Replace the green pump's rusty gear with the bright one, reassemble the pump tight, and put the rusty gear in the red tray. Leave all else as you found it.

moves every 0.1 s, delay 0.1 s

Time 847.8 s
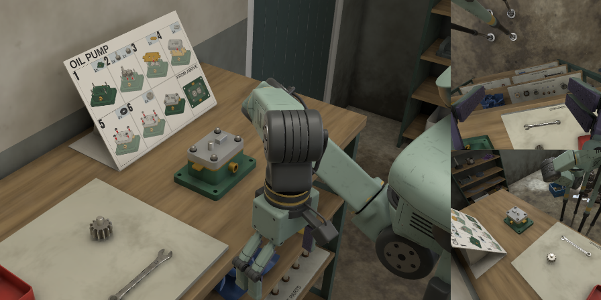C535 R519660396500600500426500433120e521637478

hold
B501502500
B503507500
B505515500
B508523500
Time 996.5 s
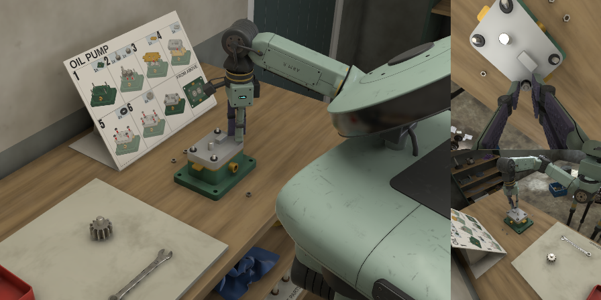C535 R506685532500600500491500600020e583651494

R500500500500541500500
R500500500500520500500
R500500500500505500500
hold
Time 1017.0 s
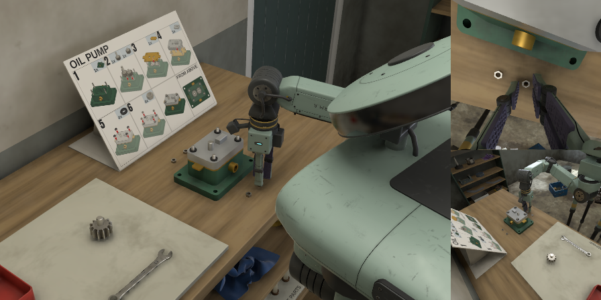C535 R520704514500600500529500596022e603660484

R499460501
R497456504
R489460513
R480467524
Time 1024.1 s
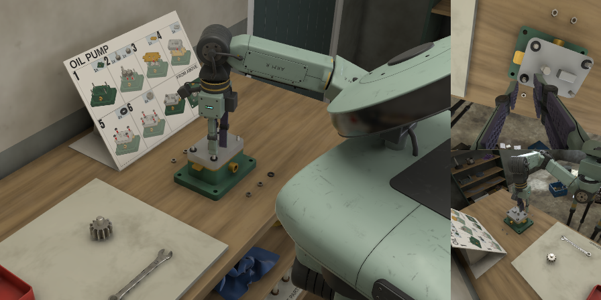C535 R492681511501600500528500596025e578642493

R500500500
hold
R500502500
R500508500
R500515500
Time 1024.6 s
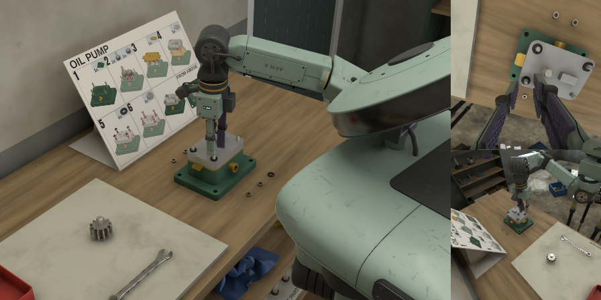C535 R491681511500600500529500596025e577642493

R500517500
R500514499
R500508499
R500503500
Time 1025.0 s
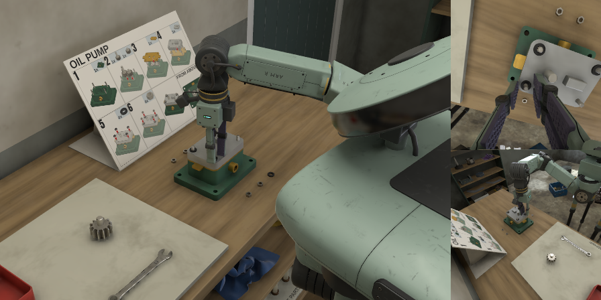C535 R491687511500600500529500596025e578645494

hold
R500502500499500500475
hold
hold
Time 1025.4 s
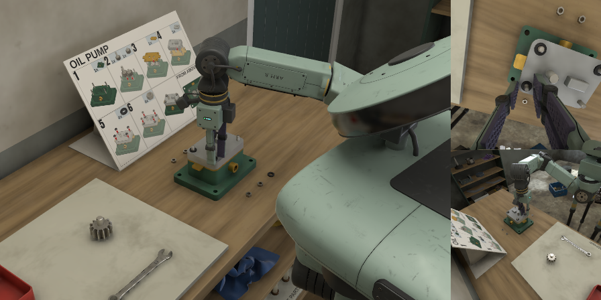C535 R491687511500600500529500596024e578645494

hold
hold
hold
hold
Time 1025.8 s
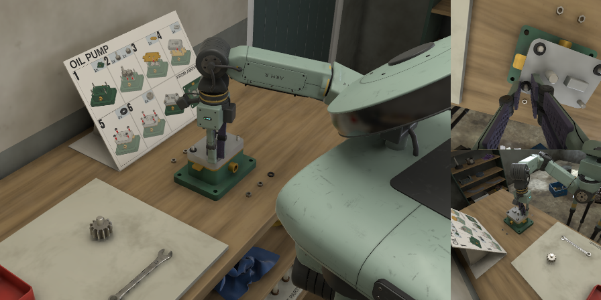C535 R491687511500600500529500596016e578645494

hold
R500501500500499500500
hold
hold
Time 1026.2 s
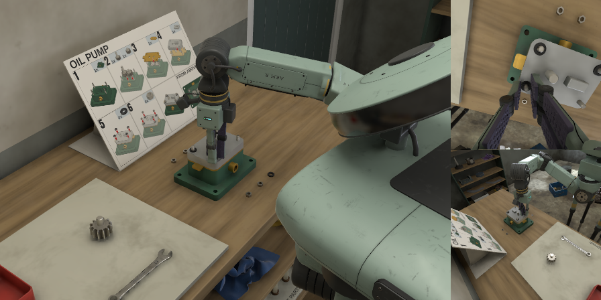C535 R491687511500600500528500596016e578645494

R500496500
R499490500
R499488500
R500489499
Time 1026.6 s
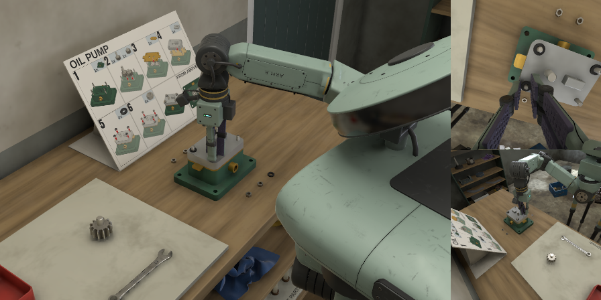C535 R491685511500600500528500596016e578645494

R502489498
R505489495
R510491488
R515494481
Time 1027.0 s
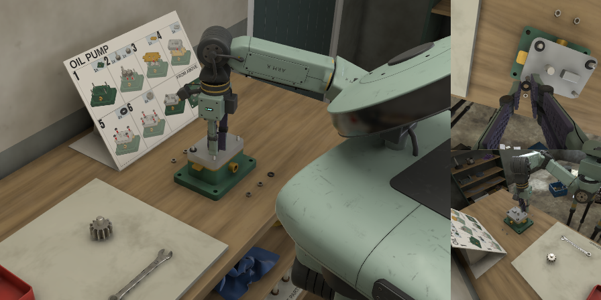C535 R493680509500600500528500596016e578643493

R521498474
R525503469
R523519472
R518536478
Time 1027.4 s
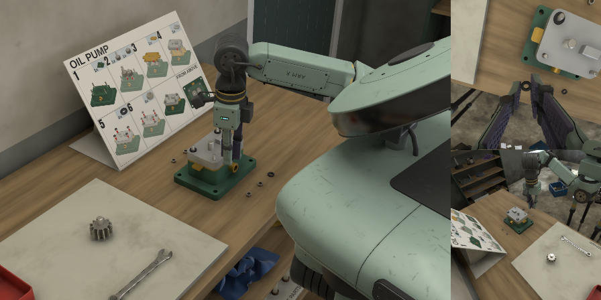C535 R502680498500600501528499596016e587642488

R510546487
R504547495
R501542499
R500532500
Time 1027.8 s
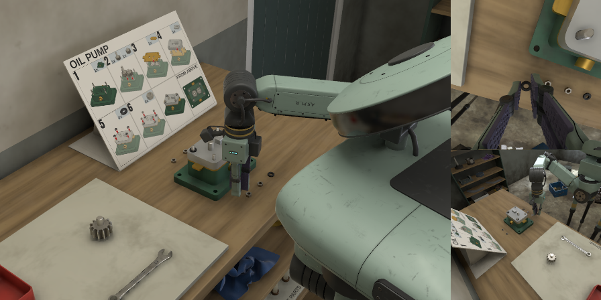C535 R505699493500600500528500596016e594650487

R500523500
R500517500
R500509500
hold
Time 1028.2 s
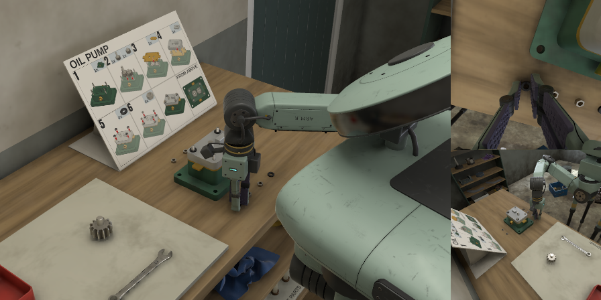C535 R505709494500600500528500596016e595655489

hold
R500500500500500500510
hold
hold
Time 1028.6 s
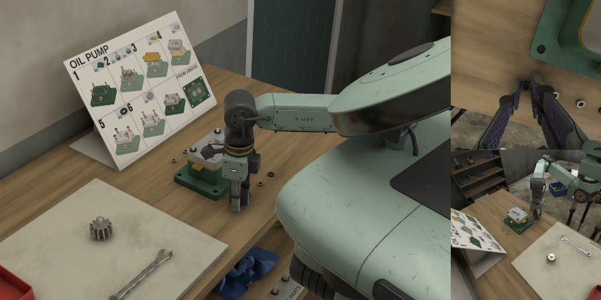C535 R505709494500600500528500596018e595655489

R500501500
hold
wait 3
R500494500500500500497
R500485500
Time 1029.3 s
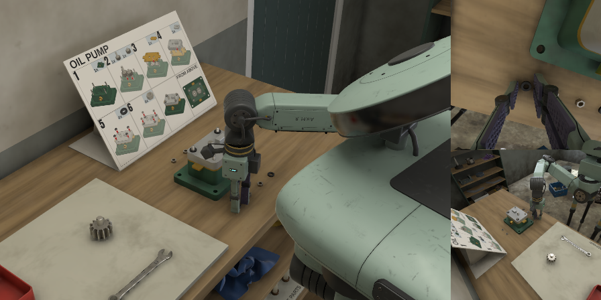C535 R505709494500600500528500596026e595655489

R500474500
R500466500
R498458502
R495454505
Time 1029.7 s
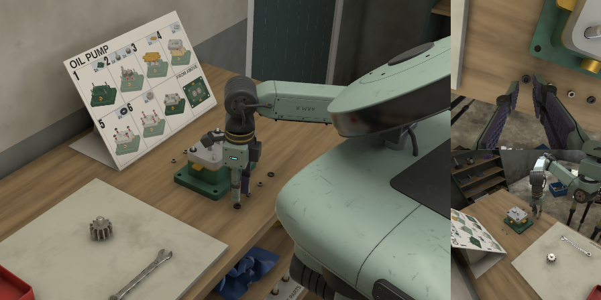C535 R505699494500600500528500596023e595651487

R485459514
R474470525
R465485534
R461495538
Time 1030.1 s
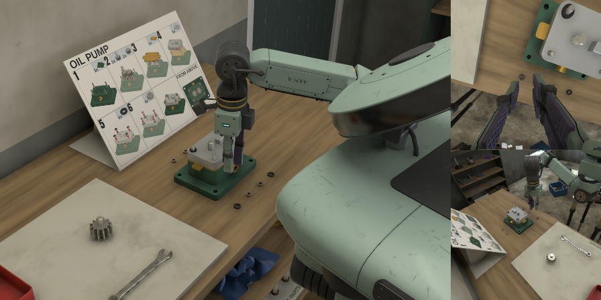C535 R499682499500600500528500596023e586643489

R462500537
R467501533
R473501527
R480501520
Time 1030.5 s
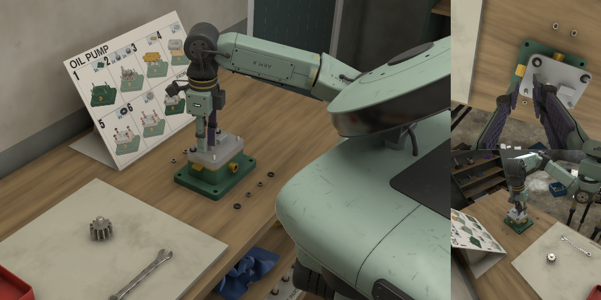C535 R484680514500600499528501596023e569642496

R488501512
hold
hold
hold
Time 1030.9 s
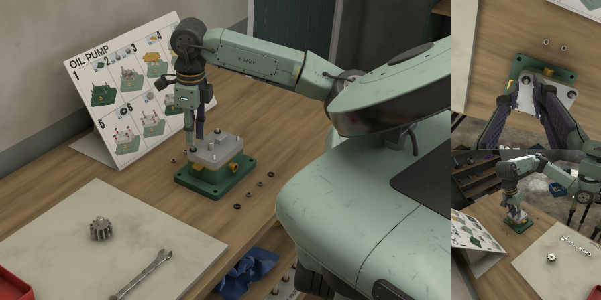C535 R479680520500600500528500596023e563642498

hold
R500508500
R500516500
R500518500
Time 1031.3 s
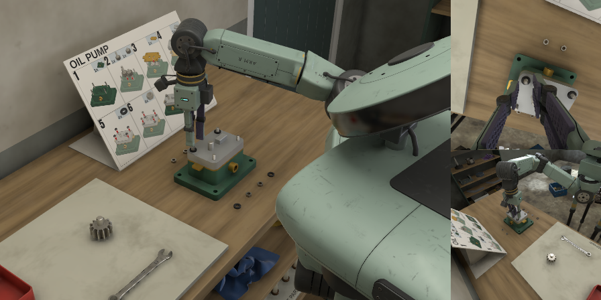C535 R479682520500600500528500596023e563643498

R499514499
R500508500
hold
hold
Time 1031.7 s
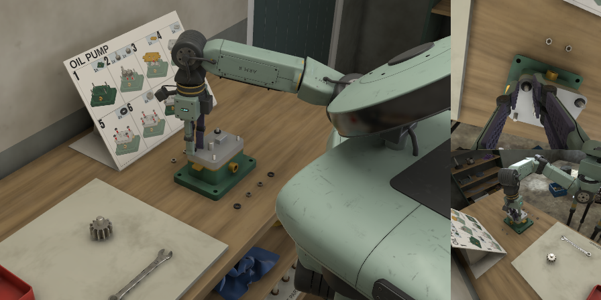C535 R478687520500600500528500596023e564645499

R500501500500500500478
hold
hold
hold
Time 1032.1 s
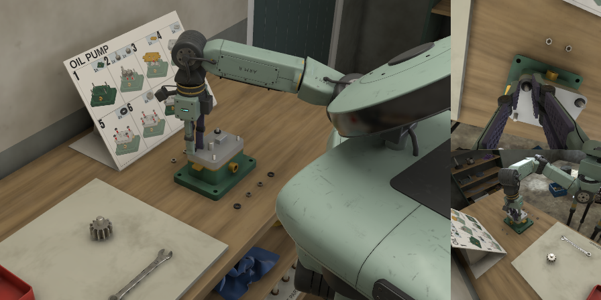C535 R478687520500600500528500596017e564645499

hold
hold
hold
hold
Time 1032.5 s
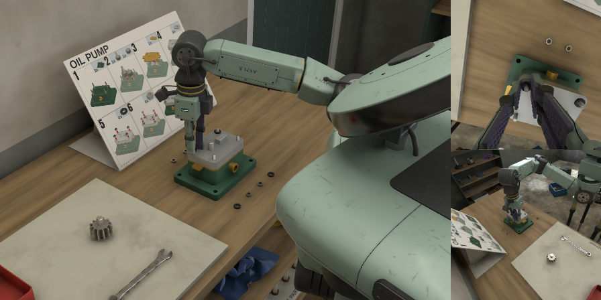C535 R478687520500600500528500596016e564645499

hold
hold
R500495500
R500490500
R500488500
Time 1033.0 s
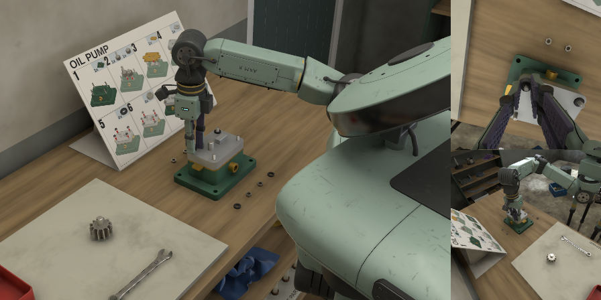C535 R479686520500600500528500596016e564645499

R500489500
R497489501
R493490502
R485491505
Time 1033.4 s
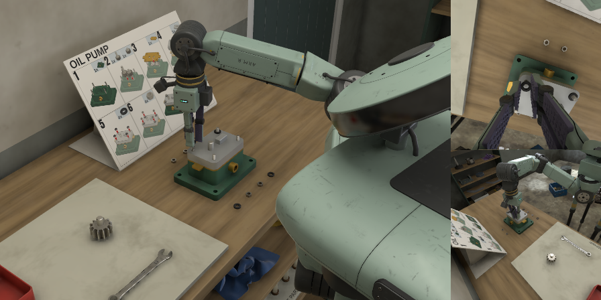C535 R478681520500600500528500596016e563643498

R478494508
R468498511
R462504513
R465519512
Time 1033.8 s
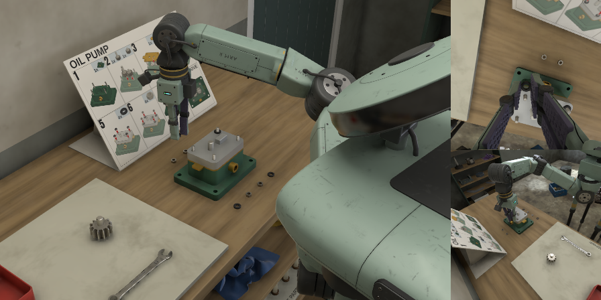C535 R467679524500600500528500596016e553642499

R473536509
R485546505
R494547502
R500541501
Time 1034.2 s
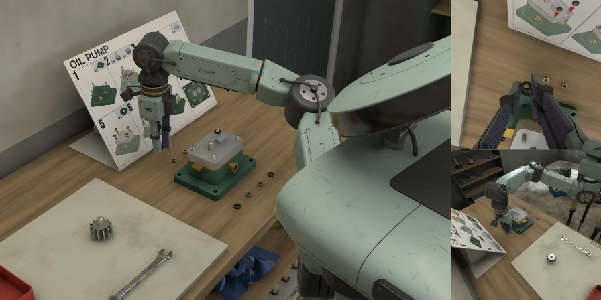C535 R457694527501600500528500596016e542648502

R501534500
R500525499
R500517500
R500509500
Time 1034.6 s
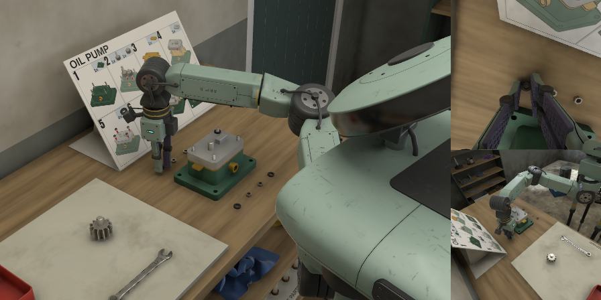C535 R457707527500600500528500596016e545655505

hold
hold
hold
R500500500500500500510
hold
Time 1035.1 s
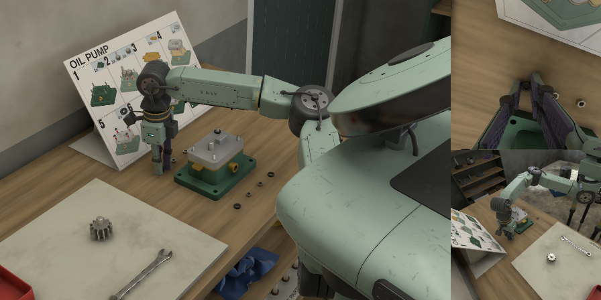C535 R457709527500600500528500596016e545656505

hold
hold
hold
hold
R500493500
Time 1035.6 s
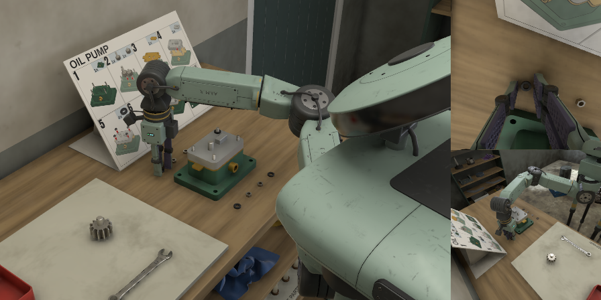C535 R457709527500600500528500596026e545656505

R500485500
R500474500
R500466500
R502456501
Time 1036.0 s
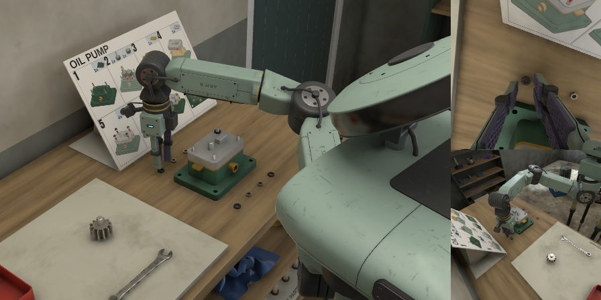C535 R457701527500600500528500596026e544653504

R506453502
R520459507
R535470513
R547484519
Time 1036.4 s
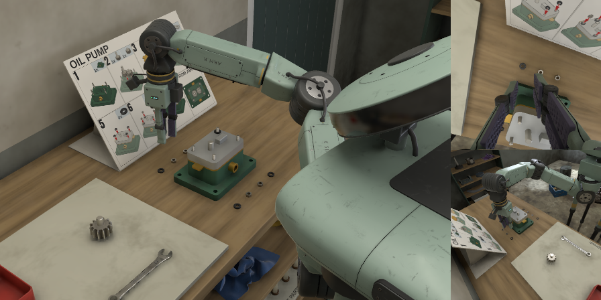C535 R463683529500600501528500596026e545645501

R551495520
R549500519
R542501516
R534501513
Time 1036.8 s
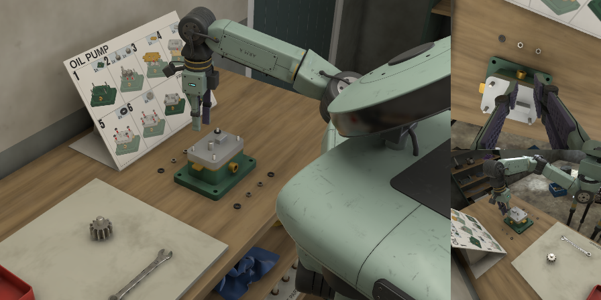C535 R484680537499600501528500596026e561644499

R527500510
R515500505
hold
hold
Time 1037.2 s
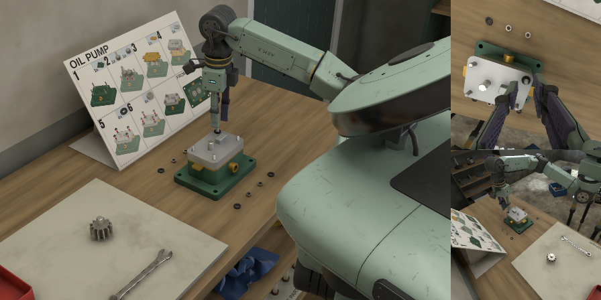C535 R493680540500600500528500596026e569645498

hold
R500508500
R500516500
R500518500
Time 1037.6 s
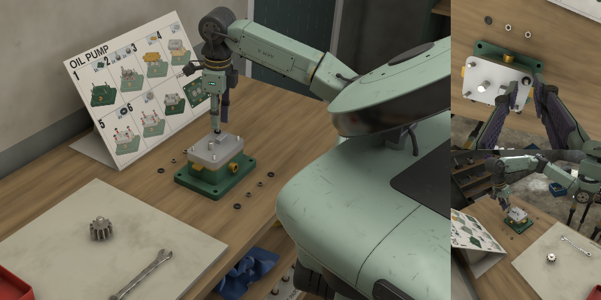C535 R493683540500600500528500596026e569645498

R499514500
R499507500
hold
R500501500500500500474
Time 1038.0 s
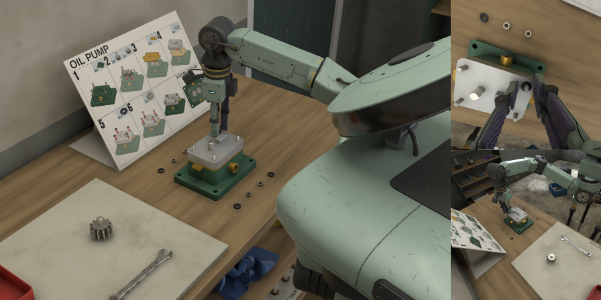C535 R493687540500600500528500596026e570648499

hold
hold
hold
hold
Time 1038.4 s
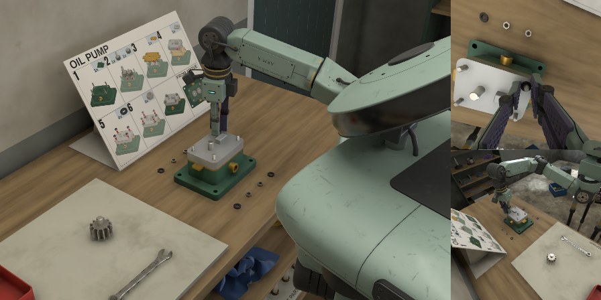C535 R493687540500600500528500596017e570648499

hold
hold
hold
hold
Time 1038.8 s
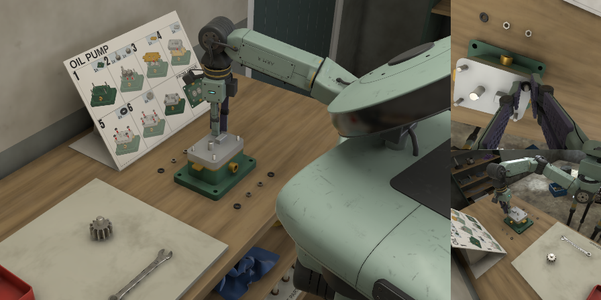C535 R493687540500600500528500596016e570648499

hold
R500495501
R500490501
R500488500
R499489500
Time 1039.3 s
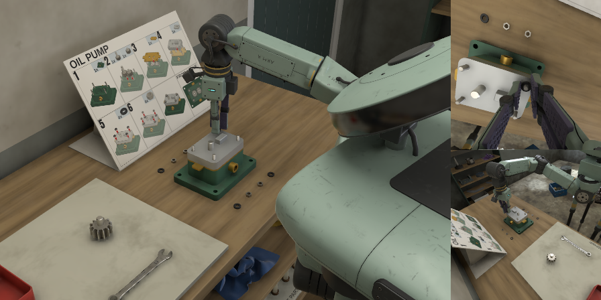C535 R493685541500600500528500596016e570647498

R498489502500498500500
R496489505500495500500
R491492512500491500500
R485494519500488500500
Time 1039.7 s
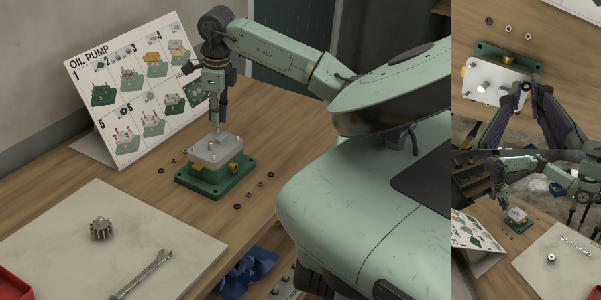C535 R492680541500600500525500597016e567645498

R478498526500485499500
R475504531501481500500
R477520529501479500500
R482536523501477500500
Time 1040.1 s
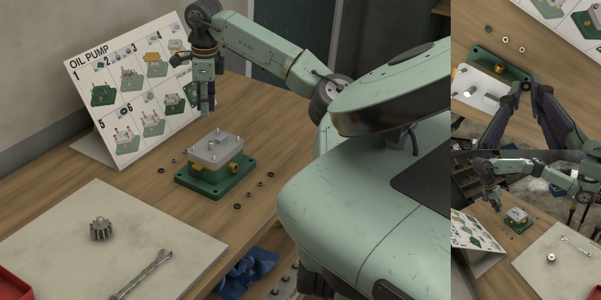C535 R484679552500600499503501600016e553647502

R490545513501477500500
R496547505501479500500
R500541501501488501500
R500534500
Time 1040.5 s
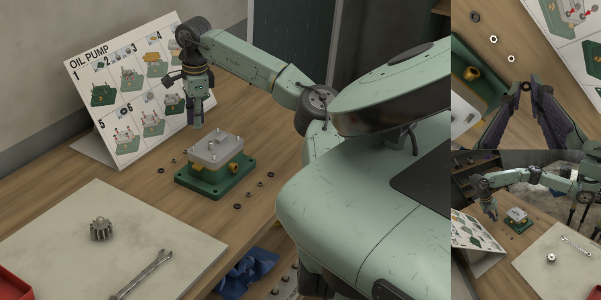C535 R479697558501600500471500596016e549656506

R500525500500499500500
R501517500
R500508499
hold
